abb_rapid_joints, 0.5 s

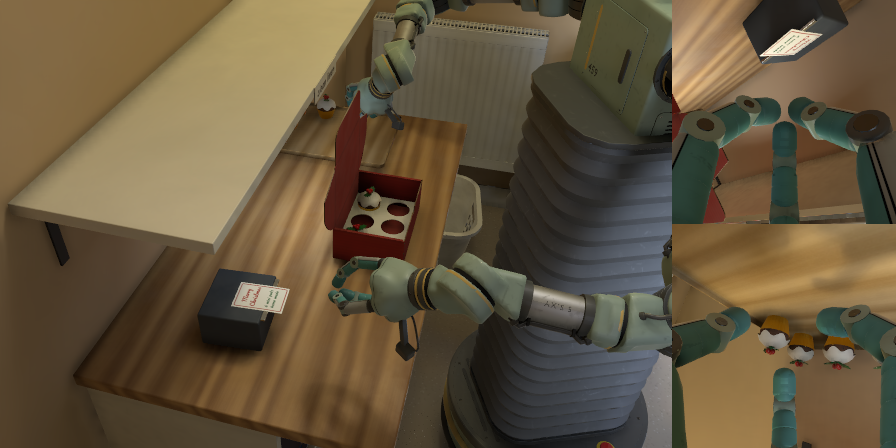R joints 76 46 -100 109 97 -132 109, 488 -372 96, 18 -60 -78, 98 13 13, 52, tips 0 -34 146, 29 17 146, -29 17 146. L joints 39 53 -37 90 100 -48 -108, 634 290 165, 66 -56 -50, 65 76 0, 8, tips 0 12 147, 10 -6 147, -10 -5 147. Torso joints 470. Base. Camera 746 988 886, -11 -76 -64, -99 14 1
T_ROB_R: MoveAbsJ [75.8,46.3,-99.6,108.7,96.5,-131.8,109.0], vmax, fine, tool0;
T_ROB_R: g_MoveTo 51.6;
T_ROB_R: Set_thumb [0.0,-34.2,146.2];
T_ROB_R: Set_index [28.9,16.7,146.2];
T_ROB_R: Set_middle [-29.1,17.1,146.0];
T_ROB_L: MoveAbsJ [38.5,52.9,-37.1,89.6,100.0,-47.6,-107.9], vmax, fine, tool0;
T_ROB_L: g_MoveTo 7.7;
T_ROB_L: Set_thumb [0.0,12.3,147.1];
T_ROB_L: Set_index [9.9,-5.7,146.6];
T_ROB_L: Set_middle [-10.4,-5.4,146.5];
Set_torso [469.9];
Set_base [0.0,0.0,0.0];

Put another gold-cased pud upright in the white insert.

T_ROB_R: MoveAbsJ [69.0,53.4,-90.7,93.3,75.6,-113.4,73.6], vmax, fine, tool0;
T_ROB_R: g_MoveTo 51.8;
T_ROB_R: Set_thumb [0.0,-34.3,146.2];
T_ROB_R: Set_index [29.1,16.7,146.2];
T_ROB_R: Set_middle [-29.3,17.1,145.9];
T_ROB_L: MoveAbsJ [38.6,53.0,-37.1,89.6,100.0,-47.7,-107.8], vmax, fine, tool0;
T_ROB_L: g_MoveTo 8.1;
T_ROB_L: Set_thumb [0.0,12.1,147.2];
T_ROB_L: Set_index [10.0,-6.2,146.7];
T_ROB_L: Set_middle [-10.8,-5.6,146.7];
Set_base [-0.1,-0.1,0.0];
